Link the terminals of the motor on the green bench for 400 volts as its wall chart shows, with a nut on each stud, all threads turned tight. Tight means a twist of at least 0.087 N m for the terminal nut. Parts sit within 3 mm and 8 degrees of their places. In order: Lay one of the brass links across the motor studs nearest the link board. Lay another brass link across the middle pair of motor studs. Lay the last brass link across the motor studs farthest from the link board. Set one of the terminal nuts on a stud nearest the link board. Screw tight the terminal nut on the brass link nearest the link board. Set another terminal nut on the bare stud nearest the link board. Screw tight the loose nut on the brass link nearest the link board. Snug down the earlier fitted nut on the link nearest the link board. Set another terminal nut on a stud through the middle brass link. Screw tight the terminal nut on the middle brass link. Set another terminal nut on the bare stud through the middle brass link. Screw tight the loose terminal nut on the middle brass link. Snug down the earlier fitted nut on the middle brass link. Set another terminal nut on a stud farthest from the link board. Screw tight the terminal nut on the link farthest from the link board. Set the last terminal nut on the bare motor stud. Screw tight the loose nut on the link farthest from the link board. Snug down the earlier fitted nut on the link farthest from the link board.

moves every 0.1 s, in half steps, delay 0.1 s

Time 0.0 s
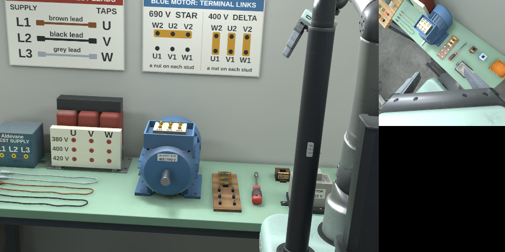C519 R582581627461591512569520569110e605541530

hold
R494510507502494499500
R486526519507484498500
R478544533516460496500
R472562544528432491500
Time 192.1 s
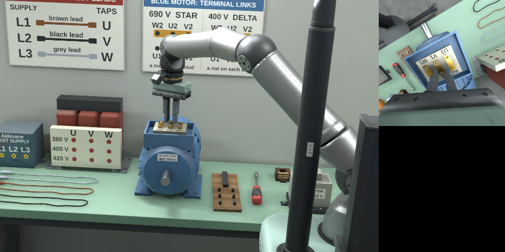C519 R495642658500600500400500508017e550570588

R498500499500384500500
R500500500500384500500e513496514
R500500500500384500500
R501500498500384500500
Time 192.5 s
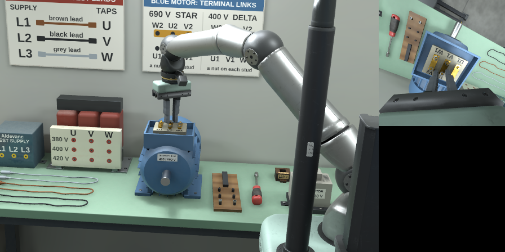C519 R494642658500600500431500427017e554569591

R500500500500384500500
R500500500500384500500
R499500502500384500500
R500500500500384500500e511500514
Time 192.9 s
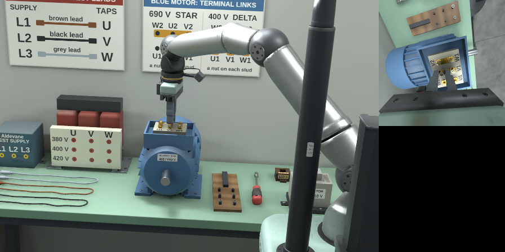C519 R494642658500600500503500400017e558568595

R500500500500384500500
R498502499500382500500
R501502502500384500500
R500502500500386500500
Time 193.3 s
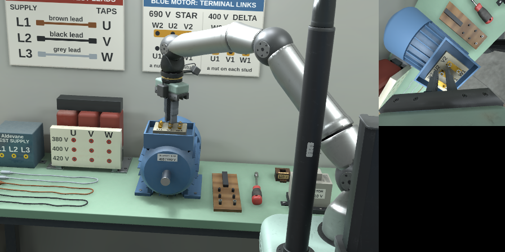C519 R494642658500600500580500440017e561568599

R501500498500400500500
R500500500500422500483
R500500500500456500500
R500500500
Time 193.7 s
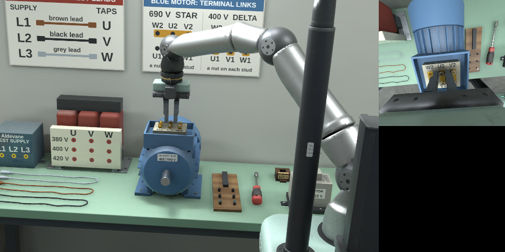C519 R494642658500600500600500504009e564569602

hold
R500500500500508500500
R500500500500550500500
R500500500500594500500e485496481
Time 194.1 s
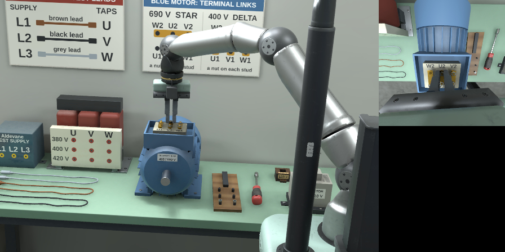C519 R494642658500600500600500499009e563568601

R500500500500612500500
R500500500500616500500
R500500500500618500500
R500500500501616498500
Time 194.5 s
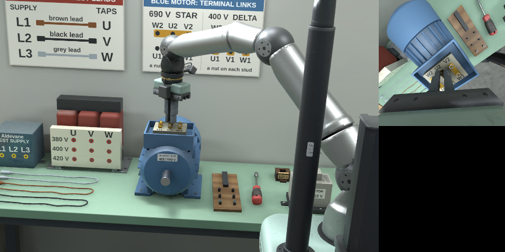C519 R494642658500600500564500423009e560568597

R500500500500616500500
R500500500500616500500e482502478
R500500500500616500500
R500500500500616500500
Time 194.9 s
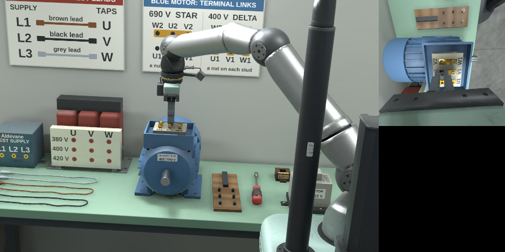C519 R494642658500600500480500402009e556568593

R500500500500616500500
R500500500500618500500
R500500500500616500500
R500500500500616500500e478510481
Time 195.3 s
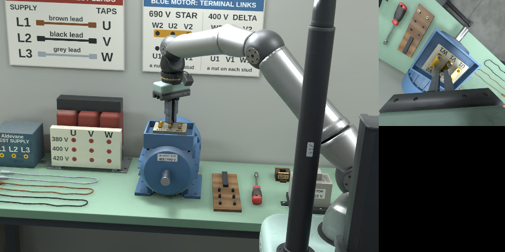C519 R494642658500600500406500465009e552569589

R500500500500616500500
R500500500500616500500
R500500500500616500500
R502500501500616500500
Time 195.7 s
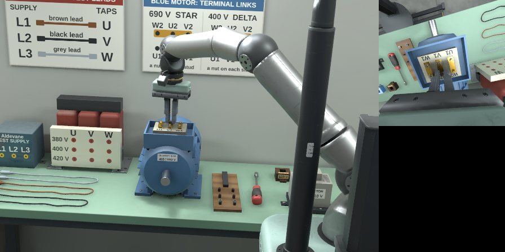C519 R494642658500600500414500552009e548571586

R502500501500616500500e478512483
R502500501500616500500
R500500500500616500500
R500500500500614500500
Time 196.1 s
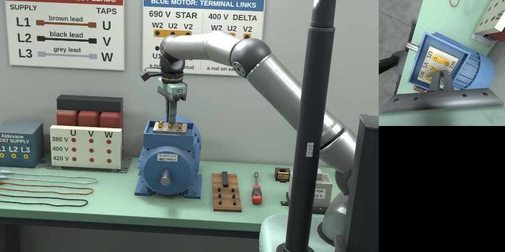C519 R494642658500600500487500599009e544574582

R502500501500600500500
R502500501501578498510
R502500501501544498508
R500500500500514500500
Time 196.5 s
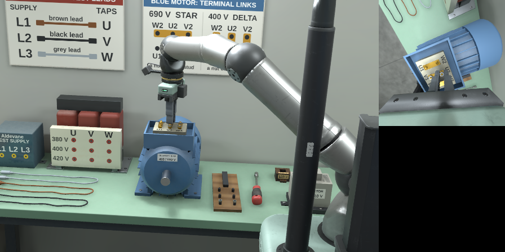C519 R494642658500600500542500591018e541576581

hold
hold
hold
R500498500500450500500e503496503
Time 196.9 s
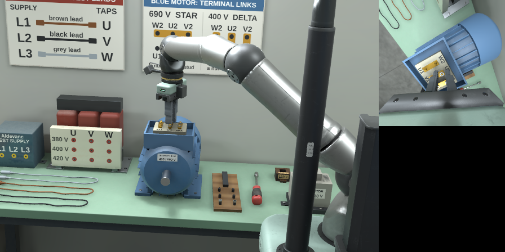C519 R494642658500600500540500592017e541576581

R500498500500400500500
R502498501500386500500
R502500501500384500500
R500500500500382500500
